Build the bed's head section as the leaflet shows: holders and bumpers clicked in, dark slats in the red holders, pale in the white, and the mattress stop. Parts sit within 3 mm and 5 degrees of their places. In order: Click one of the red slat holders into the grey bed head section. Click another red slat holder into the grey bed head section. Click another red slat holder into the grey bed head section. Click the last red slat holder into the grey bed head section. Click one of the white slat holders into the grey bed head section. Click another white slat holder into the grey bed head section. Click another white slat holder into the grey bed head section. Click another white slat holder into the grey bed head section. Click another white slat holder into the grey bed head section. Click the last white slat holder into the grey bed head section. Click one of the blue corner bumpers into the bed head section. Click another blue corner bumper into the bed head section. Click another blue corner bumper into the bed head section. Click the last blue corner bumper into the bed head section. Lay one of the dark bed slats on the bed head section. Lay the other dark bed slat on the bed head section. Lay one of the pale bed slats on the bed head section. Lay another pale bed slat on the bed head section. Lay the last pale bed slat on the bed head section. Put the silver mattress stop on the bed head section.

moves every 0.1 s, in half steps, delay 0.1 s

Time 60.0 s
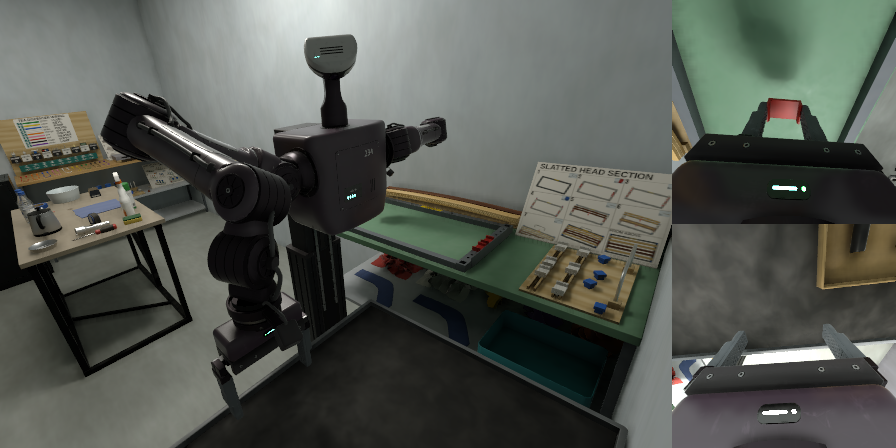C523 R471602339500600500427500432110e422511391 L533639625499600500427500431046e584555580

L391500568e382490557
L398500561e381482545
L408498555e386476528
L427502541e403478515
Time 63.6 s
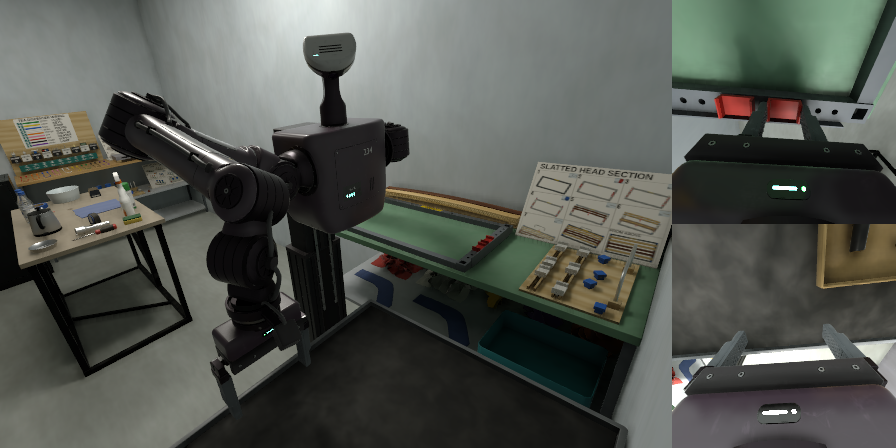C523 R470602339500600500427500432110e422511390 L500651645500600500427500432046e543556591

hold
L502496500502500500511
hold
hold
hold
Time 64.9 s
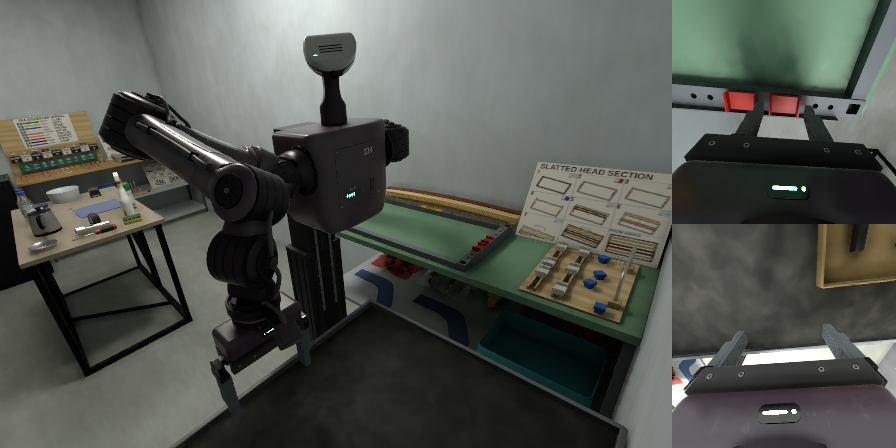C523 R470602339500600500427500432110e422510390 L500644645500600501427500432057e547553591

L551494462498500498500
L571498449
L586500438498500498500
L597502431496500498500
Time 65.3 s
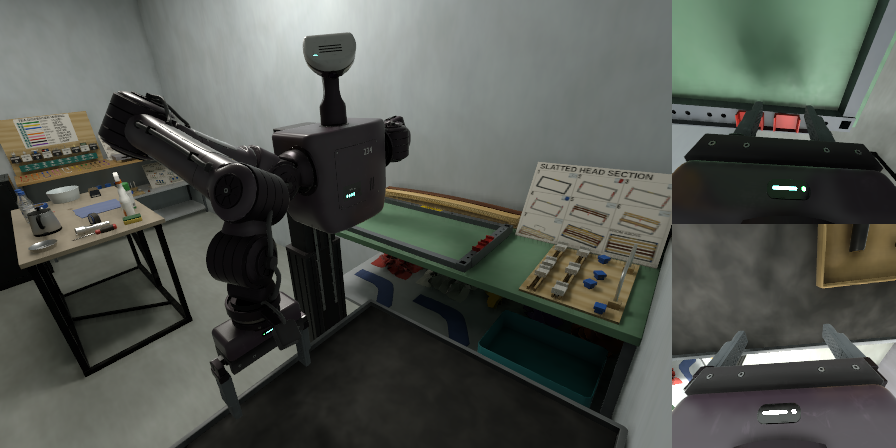C523 R470602339500600500427500432110e422510390 L511643637501600500427500432060e561552589

L601500427496500498500
L601500425496500496500
L599500425
L599500427496498498500
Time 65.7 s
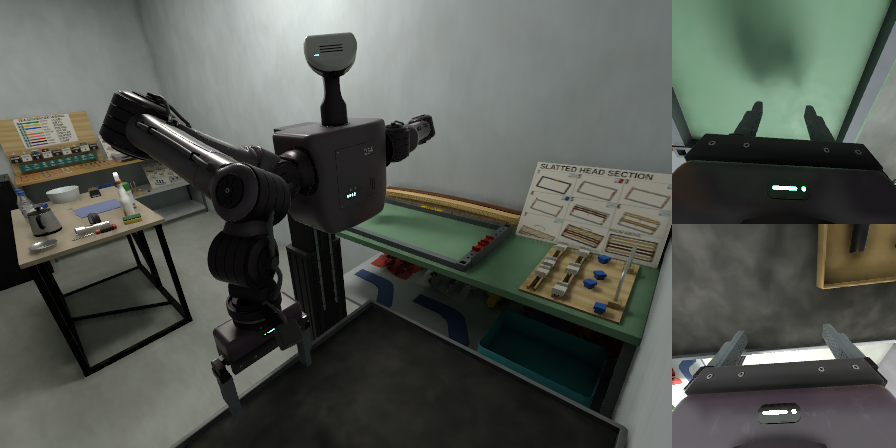C523 R471602339500600500427500432110e422510391 L533643621502600498427500432060e585552579

L601500427496498496500e583508422
L599502427496500496500e576512412
L599502427e570500409
Re500496500 L597500427496500498500e558472408
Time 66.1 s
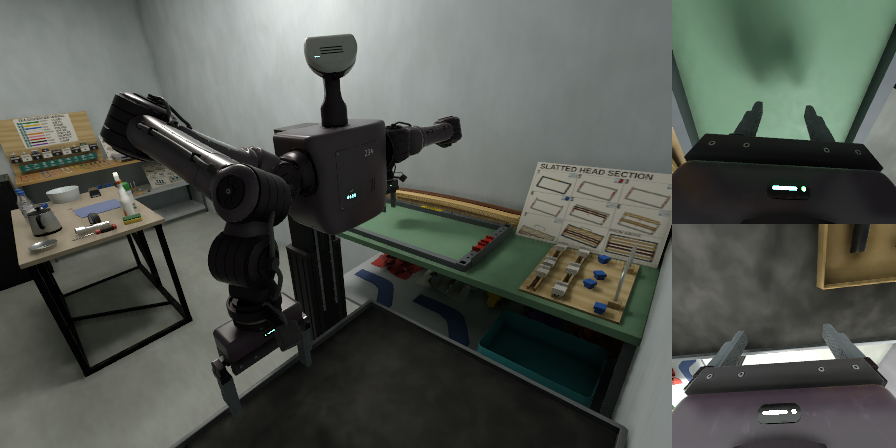C523 R471602339500600500427500432110e422511391 L556643604504600496427500431060e605553561

L599500427496500496500e546446410
L601500427e532430411
L599498429498500496500e525434408
L599498429496500496500e519452406
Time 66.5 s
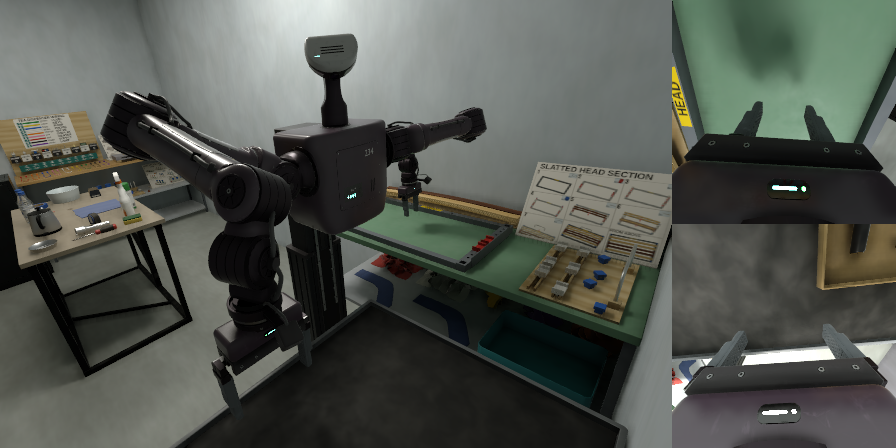C523 R471602339500600500427500432110e422511391 L578644587506600494427500432060e615543541

L599500429e511462407
L599500429498500498500
L599500427498500496500
L597498427496500496500
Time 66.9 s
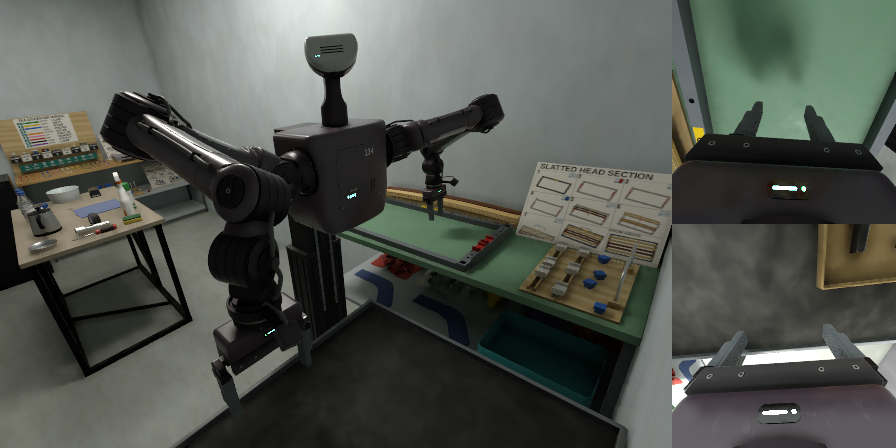C523 R471602339500600500427500432110e422511391 L601643571508599492427500431060e618533520

L599498429
L599500429498500496500
L599500427498500496500
L601498427496500496500
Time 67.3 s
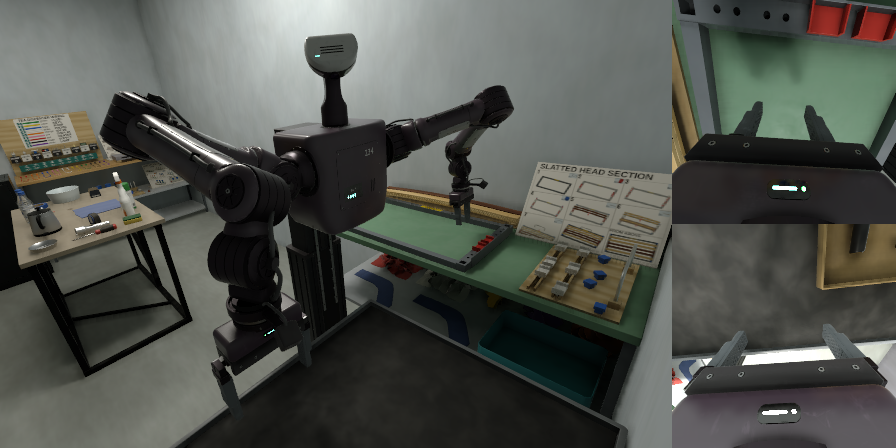C523 R471602339500600500427500432110e422511391 L623644554510599490427500431060e615528505

L601498427e488484471
L599498429498500496500e490492475
L599498429498498496500e494506470
L599500429498500498500
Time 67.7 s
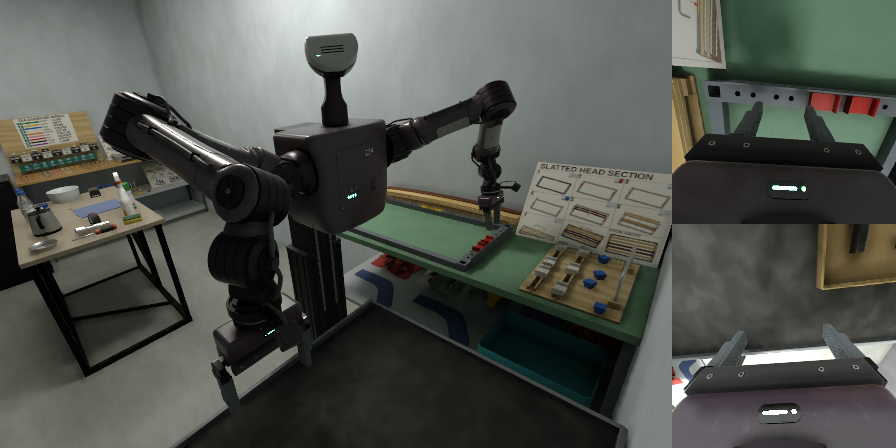C523 R471602338500600500427500432110e421511391 L646643537512599488427500431060e613525498

L599500427498500496500
L599498427496500496500
L599498429496500496500
L599498429
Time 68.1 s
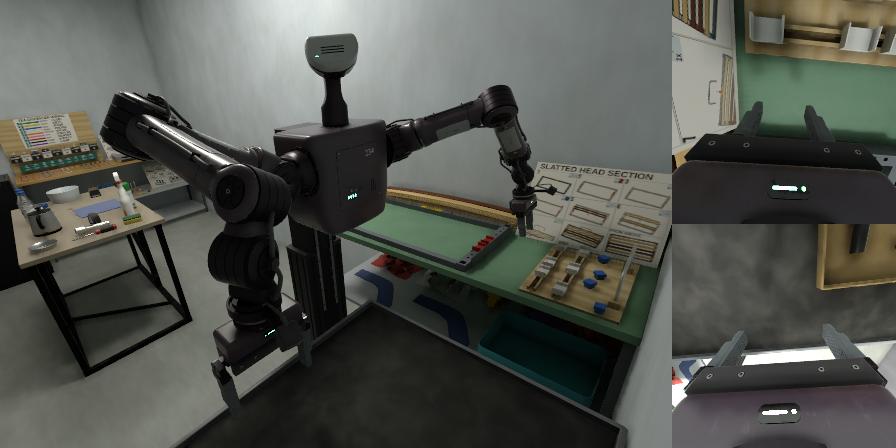C523 R471602338500600500427500432110e421511391 L668644520513598486428500431060e613528495

L597498431498500496500
L593498433e517562513
L580498442498500496500e517576515
L563500453498500496500e514570521
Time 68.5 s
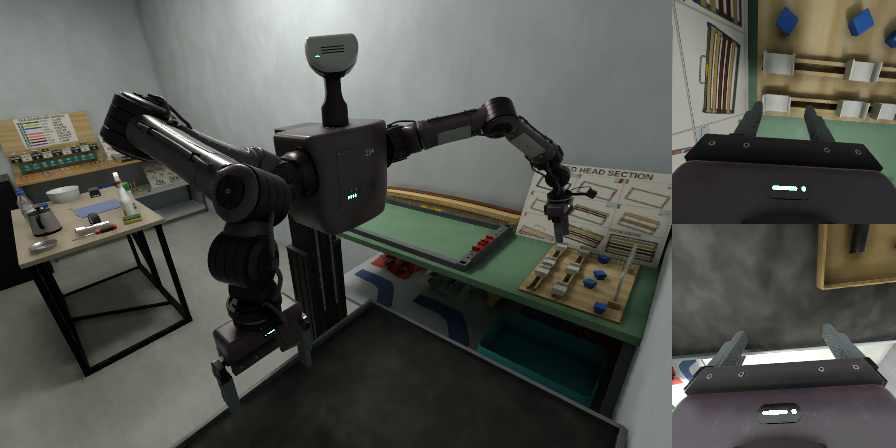C523 R471602339500600500427500432110e421511391 L691643505515598484428500431060e617538498

L544506469e510560529
L525514482498500498500e506558530
L510516493e501548520
L502514498
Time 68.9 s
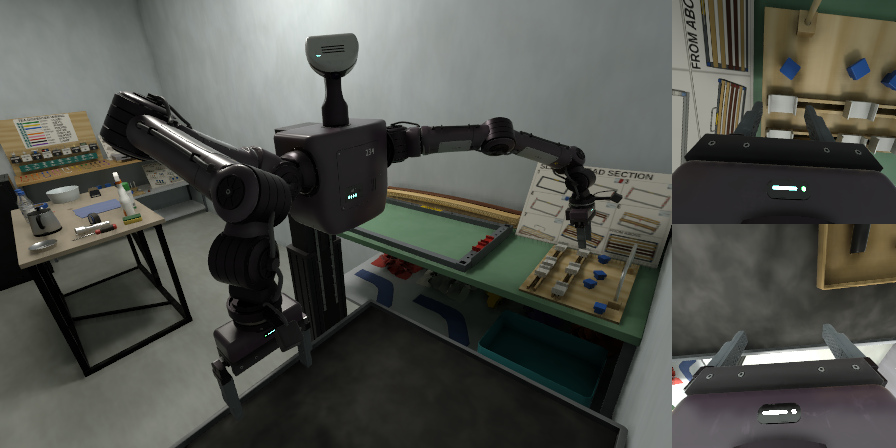C523 R471602339500600500427500432110e421511391 L701645497516597483428500431060e619551503

L498510500
hold
hold
hold
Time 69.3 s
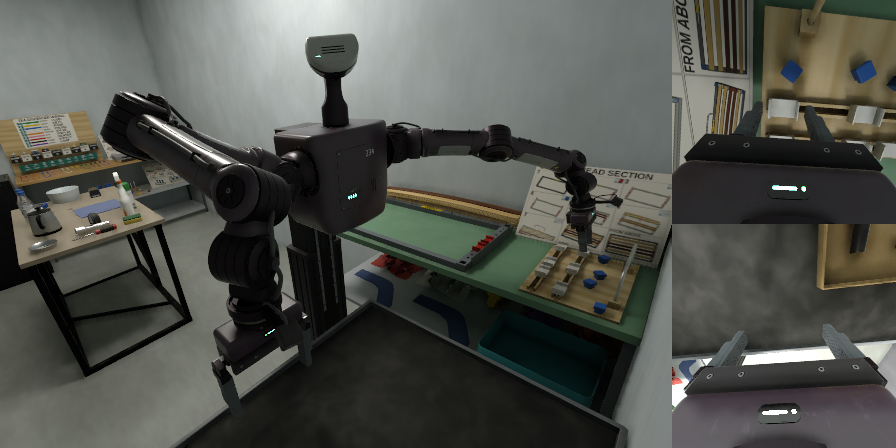C523 R471602339500600500427500432110e421511391 L702648496516597483428500431060e619555505

hold
hold
L494496502
L492496503
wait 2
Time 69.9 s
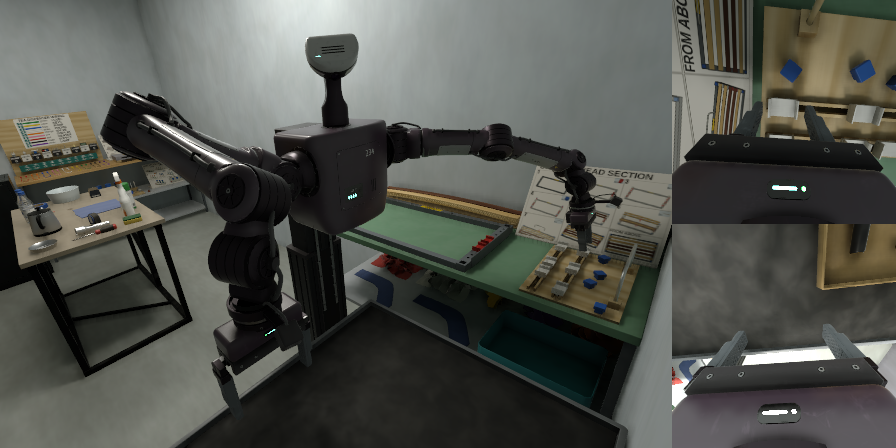C523 R471602339500600500427500432110e421511391 L702648496516597483428500431060e619554504

hold
L496506504
L496516504
L498520504e497532516
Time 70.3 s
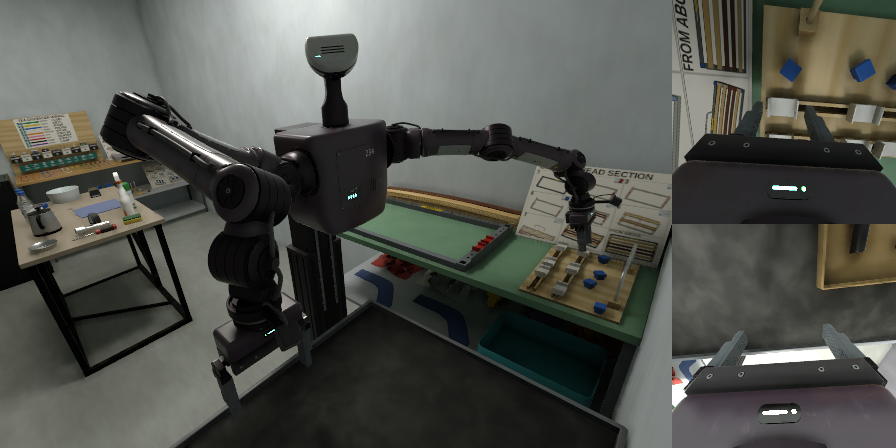C523 R471602339500600500427500432110e421511391 L701648496516597483428500431060e619555504

L498518502500500500460e497534518
L496512500500500500460e499522512
L496504500498500498460e498510502
Le500506500
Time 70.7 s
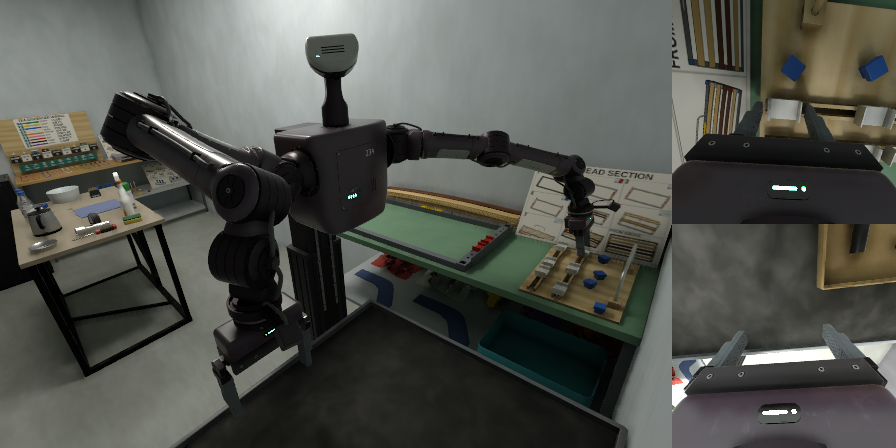C523 R471602339500600500427500432110e421511391 L702653497516597483428500431060e619560507

L496498500500500500500
L496498500500500500460
L496498500500500500490
L496498500500500500490
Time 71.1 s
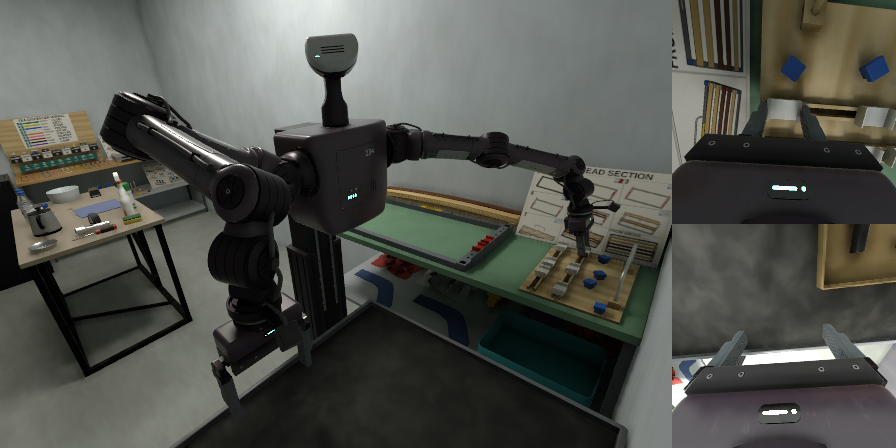C523 R471602339500600500427500432110e421511391 L702653497517597482428500431046e619561507

L496498502500500500490
hold
hold
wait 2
L496488500
